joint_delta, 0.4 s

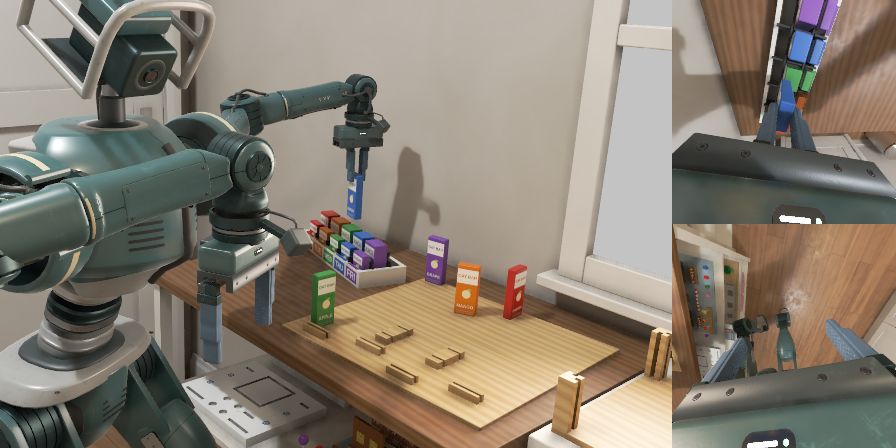R joints 112 54 -91 121 -71 98 -112, 361 -200 245, 0 0 -100, 0 -100 0, 110. L joints 75 112 -67 62 -89 100 -91, 131 759 212, 1 0 -100, -67 -75 0, 19. Torso joints 398. Base. Camera 789 -954 647, -36 88 -29, 92 39 4

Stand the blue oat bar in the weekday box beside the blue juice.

R502499501503502500504500 L501500498497501499497499 B567469500
